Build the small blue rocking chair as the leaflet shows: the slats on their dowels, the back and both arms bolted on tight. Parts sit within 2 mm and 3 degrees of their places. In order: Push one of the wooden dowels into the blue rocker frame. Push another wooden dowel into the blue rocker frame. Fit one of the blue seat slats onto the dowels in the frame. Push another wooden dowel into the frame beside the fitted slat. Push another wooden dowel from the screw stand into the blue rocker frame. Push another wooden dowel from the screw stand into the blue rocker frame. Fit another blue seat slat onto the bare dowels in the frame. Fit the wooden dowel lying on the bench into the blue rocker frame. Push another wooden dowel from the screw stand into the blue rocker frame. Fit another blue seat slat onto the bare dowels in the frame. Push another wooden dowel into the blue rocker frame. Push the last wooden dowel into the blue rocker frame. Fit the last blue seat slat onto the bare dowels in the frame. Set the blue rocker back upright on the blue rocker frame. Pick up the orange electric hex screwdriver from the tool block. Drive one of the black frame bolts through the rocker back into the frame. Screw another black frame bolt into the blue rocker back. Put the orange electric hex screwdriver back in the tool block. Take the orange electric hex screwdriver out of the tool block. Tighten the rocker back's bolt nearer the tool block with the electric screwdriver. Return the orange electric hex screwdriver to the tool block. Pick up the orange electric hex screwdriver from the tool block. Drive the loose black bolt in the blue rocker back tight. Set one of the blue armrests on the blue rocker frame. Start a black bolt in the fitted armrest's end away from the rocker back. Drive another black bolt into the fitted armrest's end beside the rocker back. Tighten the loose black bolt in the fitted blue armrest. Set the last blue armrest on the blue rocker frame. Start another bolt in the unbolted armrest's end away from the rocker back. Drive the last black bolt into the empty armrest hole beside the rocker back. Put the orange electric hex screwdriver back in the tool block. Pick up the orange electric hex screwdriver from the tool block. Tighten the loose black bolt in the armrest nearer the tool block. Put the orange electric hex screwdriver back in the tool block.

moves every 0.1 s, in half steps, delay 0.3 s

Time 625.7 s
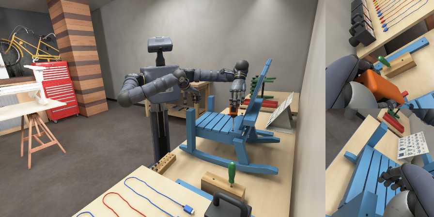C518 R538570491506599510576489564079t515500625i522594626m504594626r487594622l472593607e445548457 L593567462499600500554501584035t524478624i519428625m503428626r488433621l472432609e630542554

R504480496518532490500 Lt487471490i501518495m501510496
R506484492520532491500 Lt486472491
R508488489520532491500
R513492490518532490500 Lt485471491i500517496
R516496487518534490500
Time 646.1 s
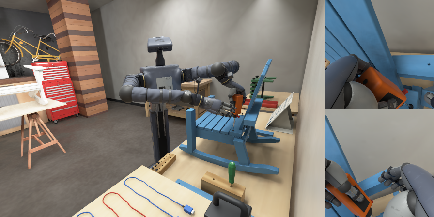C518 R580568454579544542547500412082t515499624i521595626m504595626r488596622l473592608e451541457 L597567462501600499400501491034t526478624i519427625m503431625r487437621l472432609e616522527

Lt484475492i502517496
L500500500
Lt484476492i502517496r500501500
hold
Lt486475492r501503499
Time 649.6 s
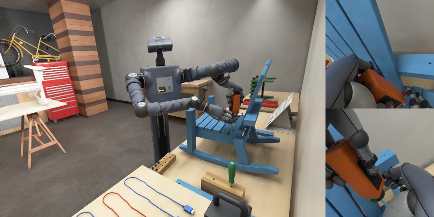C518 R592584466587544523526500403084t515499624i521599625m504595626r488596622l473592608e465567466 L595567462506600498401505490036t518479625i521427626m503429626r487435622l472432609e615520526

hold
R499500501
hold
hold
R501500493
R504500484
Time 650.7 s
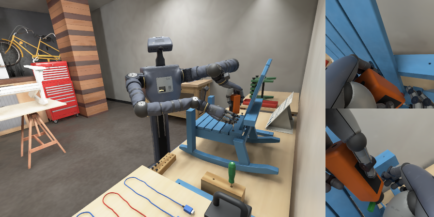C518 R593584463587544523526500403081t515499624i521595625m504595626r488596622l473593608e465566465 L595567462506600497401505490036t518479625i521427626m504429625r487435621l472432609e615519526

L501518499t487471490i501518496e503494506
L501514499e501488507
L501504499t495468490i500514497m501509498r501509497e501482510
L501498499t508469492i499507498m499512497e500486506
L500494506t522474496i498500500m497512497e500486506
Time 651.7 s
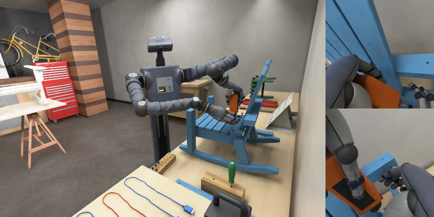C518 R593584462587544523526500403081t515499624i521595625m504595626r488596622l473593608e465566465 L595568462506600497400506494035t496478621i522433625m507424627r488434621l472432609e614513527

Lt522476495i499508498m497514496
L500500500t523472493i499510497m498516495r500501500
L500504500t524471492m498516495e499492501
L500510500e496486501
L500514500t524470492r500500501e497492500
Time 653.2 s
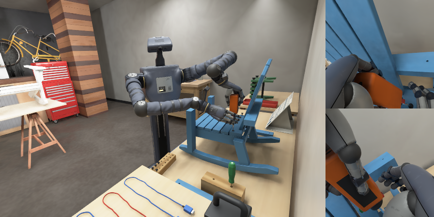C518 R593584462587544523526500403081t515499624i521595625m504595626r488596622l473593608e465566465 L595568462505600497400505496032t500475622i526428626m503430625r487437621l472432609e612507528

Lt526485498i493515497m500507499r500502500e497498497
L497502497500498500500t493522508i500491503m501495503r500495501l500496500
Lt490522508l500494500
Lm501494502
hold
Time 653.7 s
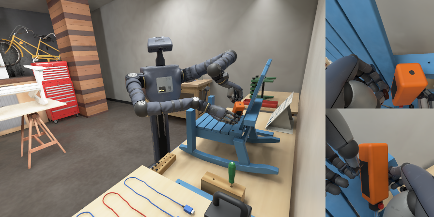C518 R593584462587544523526500403082t515499624i520595625m504595626r488596622l473593608e465566465 L595567462506600497400506494002t523457619i521441623m503438624r487437621l472435609e611506528

hold
hold
R500500500
R499498499t500503500i500497500m500498500r500498500l500496501 Lt500501500i500498500m500499500r500499500l500499500
R482490496t500505500i500494500m500496500r500491500 Lt500510500i500490500m500491500r500490500l500491500
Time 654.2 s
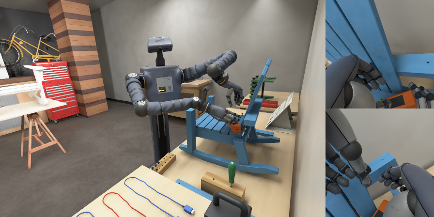C518 R593584462587544523526500403081t515499624i521595625m504595626r488596622l473593608e466566465 L595567462506600497400506495027t515474625i521433626m504432626r487432622l472430609e611506528

R462480490t500505500m500496500r500496500 Lt500512500i500488500m500488500r500488500l500488500
R445474485t500505500i500494500m500495500r500496500
R441470483t500505500m500495500r500497500e443476480
R438468483499498501500m500495499e436466479
R436466482494494503500t500506500i500497500m500499499e432460480
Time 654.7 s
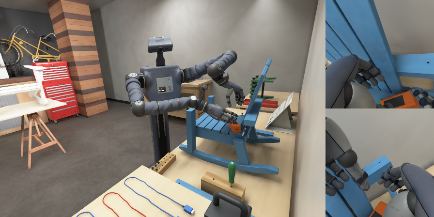C518 R586580460587544523526500403071t515504624i521588625m504591626r488590622l474585610e459565463 L595567462506600497400505495048t515484625i521422626m504421626r487421622l472419609e611506528

R446474483486486506500t500501500i500499500m500498500l499502499e441454483
R460482486477480509500e453444485
R472486489475476511500i500501500l499502499e467440487
R479490490473476513500l500502499e476438490
R482490490472476511500l500502499
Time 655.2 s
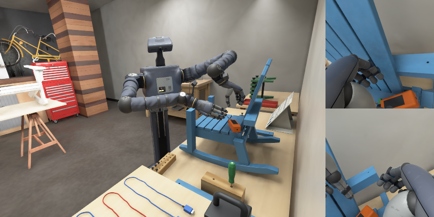C518 R572573456583550526534492406062t515509624i521585625m504586625r488587622l474584611e444553458 L595567462506600497400506495051t515486625i521420626m504420626r487420622l473418609e611506528

R482490490472476511500l500502499
R480490489473476513500
R480490492475476511500
R482490493475476511500l499504499
R482492493473476513500
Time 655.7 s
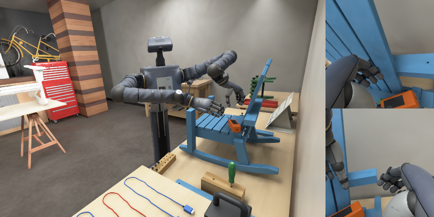C518 R566571453570565528555475421063t515508624i521586625m504586625r488587622l474582611e439536456 L595567462506600497400506495051t515486625i521420626m504420626r487420622l473418609e611506528

R482490493472476511500
R482492493472476511500l499503499
R480492492473476513500
R480490492473476513500
R482490493473476513500
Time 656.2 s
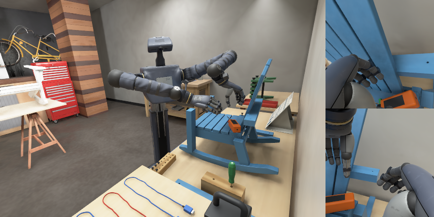C518 R560570451557578524574464443063t515508624i521586625m504586625r488587622l474582611e439516459 L595567462506600497400506495051t515486625i521420626m504420626r487420622l473418609e611506528

R482492493473476513500
R480492494473476513500
R480492494473476513500
R482492493475476511500 L500514508503504497500
R480492494475476511500 L503532517507508496500
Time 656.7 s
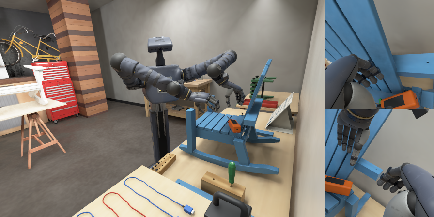C518 R555568449543589514588463470063t515508624i521586625m504586625r488587622l474582611e445498466 L595567462506600497400506495051t515486625i521420626m504420626r487420622l473418609e611506528

R480494494472476511500 L504546524510512493500
R482492493472476511500 L503550525511512491500
R480492494473476513500 L503552525513512493500
R480492494473476513500 L504552527513514493500
R480494494473476513500 L503546525510512493500
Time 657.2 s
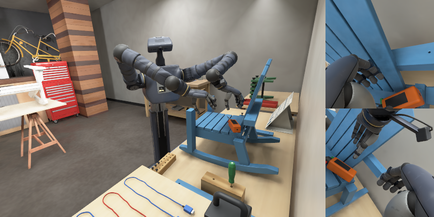C518 R549566446532595500595468499063t515508624i521586625m504586625r488587622l474582611e448489471 L596576467510599502401510503051t515486625i521420626m504420626r487420622l473418609e613509528

R480494494475476511500e500486511 L501538521510510493500e499508496
R479494496475476511500e493492507 L501524513
R479494493473476510500e493490507
R480494494472476511500e494488508 L499502501500500500500
R480494497473476513500e493492507 L500500500
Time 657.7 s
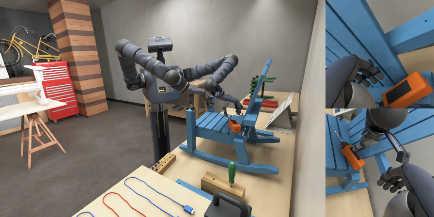C518 R543564444523596482595482527063t515508624i521586625m504586625r488587622l474582611e449484475 L597587473517598510402515513051t515486625i521420626m504420626r487420622l473418609e613513527

R483494497479480510500
R487496496483484509500
R492498497490490504500
hold
R499500501500500500500
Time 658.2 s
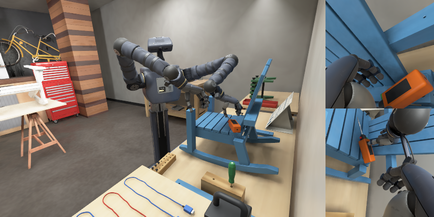C518 R538563442519592466588499547063t515508624i521586625m504586625r488587622l474582611e447481477 L597587473517598510402515513051t515486625i521420626m504420626r487420622l473418609e613513527

R500500500
hold
L503516503
L506536506503500500500
L507546507
L508544506503498500500
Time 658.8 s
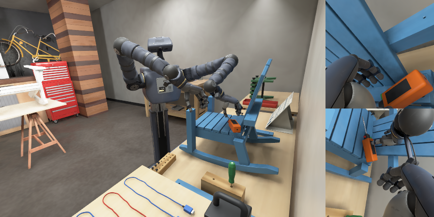C518 R538563442519591465588500548063t515508624i521586625m504586625r488587622l474582611e447481477 L597588473517598510402515513051t515486625i521420626m504420626r487420622l473418609e614514527

L507538504
L504534504
L504530504e499508496
L504528504
L503518503
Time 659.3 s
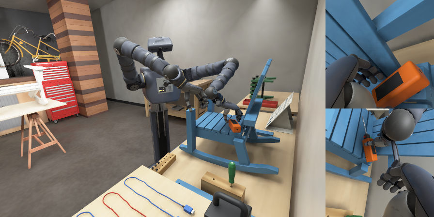C518 R538563442519592465588500548063t515508624i521586625m504586625r488587622l474582611e447481477 L599599474517598513402515513051t515486625i521420626m504420626r487420622l473418609e614520525

hold
hold
hold
Lt500491500i500507500m500507500r500507500l500507500
Lt500496500i500503500m500503500r500506500
Lt501482497i500508499m500505499r500506500l500506500
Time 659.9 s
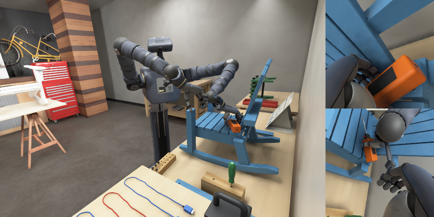C518 R538563442519592465588500548063t515508624i521586625m504586625r488587622l474582611e447481477 L600603475517598512402515513051t515486625i521420626m504420626r487420622l473418609e614521524

Lt503469490i499515496m500508497r500504499l500504500
Lt505455481i499525493m500513496r501507499l500504500
Lm500513496
Li499525493m500513496l500502500
Lr500507498
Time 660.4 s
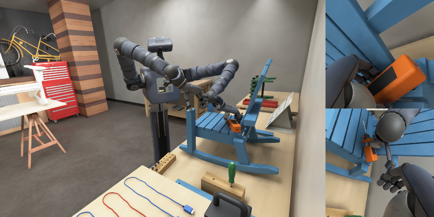C518 R538563442519592465588500548063t515508624i521586625m504586625r488587622l474582611e447481477 L600603475516598512402515513037t515477624i521426625m504425625r487425622l473426609e614521524

Lm501513497l500501500
Lt503460483i500523494m501512497
Lt503461484i500521494m501511497r501506499
L499494501t502464486i500520495m501510497r501505499
L489480503t502466488i500519496m500509498
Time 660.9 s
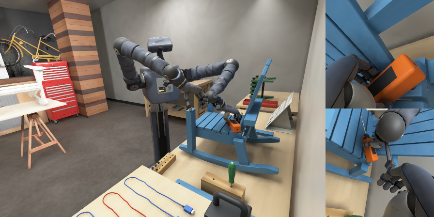C518 R538563442519592465588500548063t515508624i521586625m504586625r488587622l474582611e447481477 L600603475517598512402515513036t516477624i520426625m504426625r487426621l473429609e614521524

L480470503500506500500t501467488i500518496
L476470504500518500500t501468489r500504499
L480478506501528501500t501469490m501509498
L484488507501534501500t501470490i500517496
L486494506500536503500t500470490m501508498
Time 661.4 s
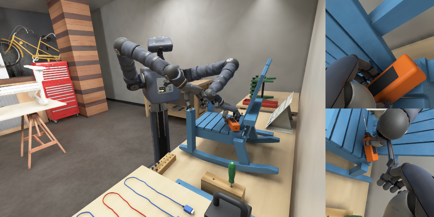C518 R538563442519592465588500548063t515508624i521586625m504586625r488587622l474582611e447481477 L597599475517598511403515518036t516477624i521426625m504426625r487426621l473429609e614519525

L487498504500538503500e513488524
L487498504501538501500e514490525
L487496507500538500500t501468489i499517496m500509498e524510532
L487496507499536501500e527516538
L489498506500536503500e523512537
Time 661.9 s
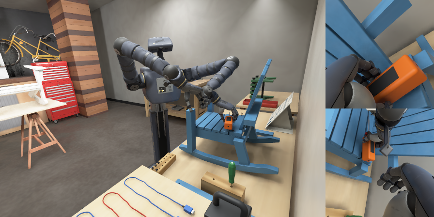C518 R538563442519592465588500548063t515508624i521586625m504586625r488587622l474582611e447481477 L593597476519598507414513549037t516478624i522426625m504426625r487426621l473429609e617516531

L489498506501538501500e526518540
L487496507501538501500e527522544
L487498510499536501500e521514544
L487498510499536501500e518510544
L484498510500538500500e520518545
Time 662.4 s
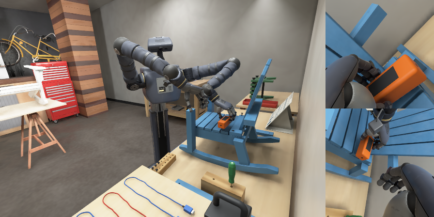C518 R538563442519592465588500548063t515508624i521586625m504586625r488587622l474582611e447481477 L590597478519598501436512576037t516477624i521426625m504426625r487426621l473429609e624521541

L484498510500538500500e520524548
L486500511500538500500e517518548
L486498511499536501500e514512548
L484500513499536501500e514518551
L484500513500538500500e514524554
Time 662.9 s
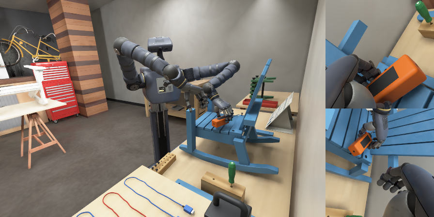C518 R538563442519592465588500548063t515508624i521586625m504586625r488587622l474582611e447481477 L586597480518598495465512593037t516477624i521426625m504426625r487426621l473429609e629525553

L486498511500538500500e510518549
L486498511500536500500t500468489m500509497r501504500e509508545
L487500513501536501500e506504542
L487500513501538501500e506510545
L489500514499538501500e503514545
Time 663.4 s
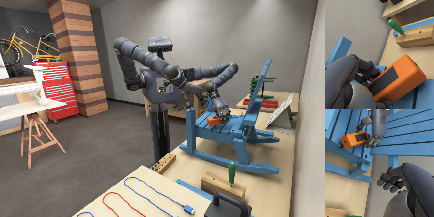C518 R538563442519592465588500548063t515508624i521586625m504586625r488587622l474582611e447481477 L582598483515598489499512599037t516477624i521426625m504426625r487426621l473429609e632529565

L492502517500538500500
L496502521500536500500i499518495r500505499
L499502521500536500500
L500504523501538501500e499514541
L500504523500538500500t501466488e499516538
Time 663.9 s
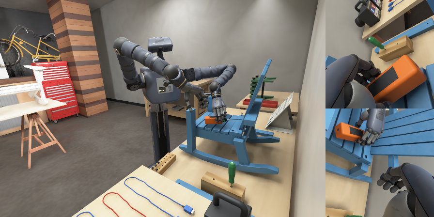C518 R538563442519592465588500548063t515508624i521586625m504586625r488587622l474582611e447481477 L580598487511598485532511594037t515477624i521426625m504426625r488425622l473429609e633531576

L501504524500538500500e497512537
L501504524500538500500
L500502523500538500500
L500502523500538500500
L501504524500538500500
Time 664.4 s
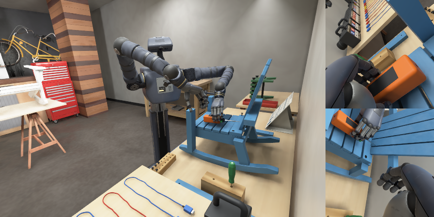C518 R538563442519592465588500548063t515508624i521586625m504586625r488587622l474582611e447481477 L580600493504598482562511578037t515477624i521426625m504426625r487426621l473429609e632535586

L500504523500538500500
L500504523500536500500
L499502518500530500500
L499500513500520500500
L500498506500510500500
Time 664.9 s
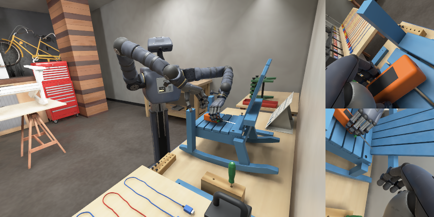C518 R538563442519592465588500548063t515508624i521586625m504586625r488587622l474582611e447481477 L580601499498598481584511553036t515477624i521426625m504426625r487426621l473429609e632535588

hold
L500498500501500501500
hold
hold
L500502503504506501500
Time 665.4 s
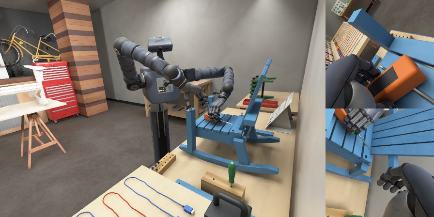C518 R538563442519592465588500548063t515508624i521586625m504586625r488587622l474582611e447481477 L580602500496598482589512544036t515477624i521426625m504426625r487426621l473429609e632535588

L500506506510510504500
L503508506511512506500
L501508504508510506500
L500508503
L499506501
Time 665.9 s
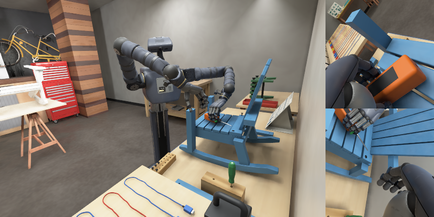C518 R538563442519592465588500548063t515508624i521586625m504586625r488587622l474582611e447481477 L580603501493599488591512540036t515477624i521426625m504426625r487426621l473429609e632535585

L499504501
hold
L500500500
Lt500466487i500519495
L500502500t500474492i500514497m500507499r500504500
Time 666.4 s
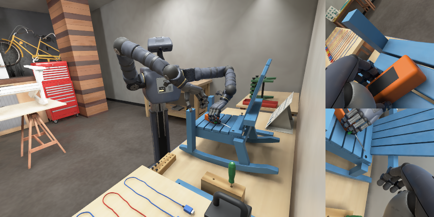C518 R538563442519591465588500548063t515508624i521586625m504586625r488587622l474582611e447481477 L580605502491599489592512538036t515477624i521426625m504426625r487426621l473429609e632535584

Lt500491498i500505499m500502499r500501500
Lt500501500i500499500m500499500r500499500l500499500
Lt500502500i500498500m500498500r500498500l500497500
Lt500503500i500497500m500497500r500497500l500496500
Lt500503500i500496500m500496500r500495500l500495500
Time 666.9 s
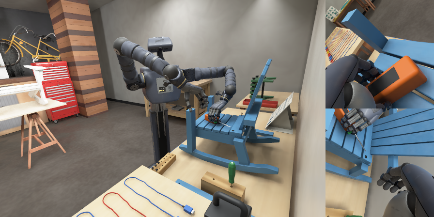C518 R538563442519592465588500548063t515508624i521586625m504586625r488587622l474582611e447481477 L580605502491599489592512538039t515479624i521426625m504425625r487425622l473429609e632535584

L500500500t500514500i500488500m500488500r500488500l500486500
Lt500512500i500490500m500490500r500489500l500489500
Lt500509500i500494500m500495500
Lt500502500r500499500l500498500
Lm500501500l500498500
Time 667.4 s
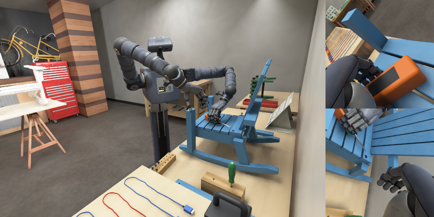C518 R538563442519592465588500548063t515508624i521586625m504586625r488587622l474582611e447481477 L580605502491599489592512538061t515490625i521415625m504415625r487414622l473415609e632535583

Ll500498500
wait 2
L500474500
L501448501
L507430501500494500500
L514424503503486500500
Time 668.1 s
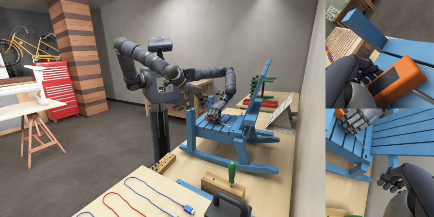C518 R538563442519592465588500548063t515508624i521586625m504586625r488587622l474582611e447481477 L580605502491599490592512538064t515492625i521414625m504414625r487413622l473411609e632535584

L524428504503474500500
L534438506503466500500
L540444506506464500500
L540446506506462500500
L538446504504462499500
